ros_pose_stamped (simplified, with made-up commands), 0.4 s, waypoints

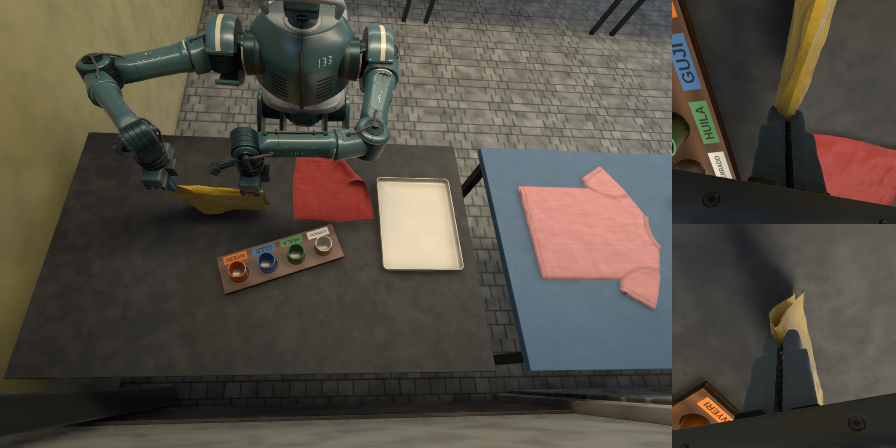R 412 -343 953, -1 0 -100, -100 4 1, 2. L 422 -116 952, 0 0 -100, -100 3 0, 2. Base. Camera 895 27 1796, -41 8 -91, 1 100 8
right_pose: {position: {x: 0.4117, y: -0.3431, z: 0.9525}, orientation: {x: 0.693, y: -0.721, z: -0.002, w: 0.003}}
right_gripper: {position: 0.0020}
left_pose: {position: {x: 0.4216, y: -0.1160, z: 0.9523}, orientation: {x: -0.695, y: 0.719, z: 0.001, w: 0.001}}
left_gripper: {position: 0.0019}
base: {forward: 0.0000, left: 0.0000, turn_left: 0.000}

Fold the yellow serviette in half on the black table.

right_pose: {position: {x: 0.3976, y: -0.3429, z: 0.9073}, orientation: {x: 0.693, y: -0.721, z: -0.001, w: 0.003}}
right_gripper: {position: 0.0041}
left_pose: {position: {x: 0.4077, y: -0.1160, z: 0.9068}, orientation: {x: -0.695, y: 0.719, z: 0.000, w: 0.002}}
left_gripper: {position: 0.0034}
